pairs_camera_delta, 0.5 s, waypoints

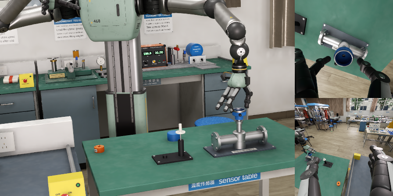R -366 -384 1784, 52 44 -73, -84 10 -53, 126, tips 0 -75 145, 23 74 147, 0 74 147, -23 74 147. L 382 36 1754, 5 97 23, 83 -17 54, 68, tips 0 44 145, 23 -102 130, 0 -42 147, -23 -101 130. Base. Camera 1437, -5 -97 -23

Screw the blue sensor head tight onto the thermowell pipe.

R: position x=+0 y=+1 z=-1 rotation rx=-0.1 ry=-0.1 rz=+0.2 | L: position x=-1 y=+1 z=+0 rotation rx=-3.0 ry=-63.6 rz=-15.0 grip=-1 thumb thumb_x=+0 thumb_y=+0 thumb_z=+0 index index_x=+0 index_y=-1 index_z=-1 middle middle_x=+0 middle_y=+0 middle_z=-1 ring ring_x=+0 ring_y=-1 ring_z=-1 | base forward=+0 left=+0 turn_left=+0.0
